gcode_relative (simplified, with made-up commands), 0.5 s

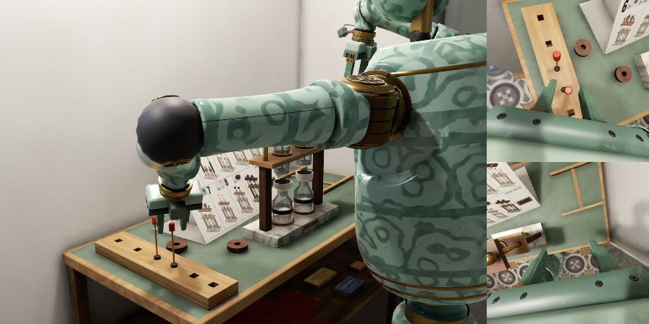R 443 -423 379, 18 0 -98, -1 -100 0, 71. L 489 293 131, 44 -26 -86, -51 -86 0, 40. Base. Camera -297 960 564, 63 -73 -27, -76 -65 -2

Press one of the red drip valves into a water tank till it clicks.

T2 G91 G1 X0.3 Y0.0 Z-1.7 A0.0 B0.0 C0.0 S0.1
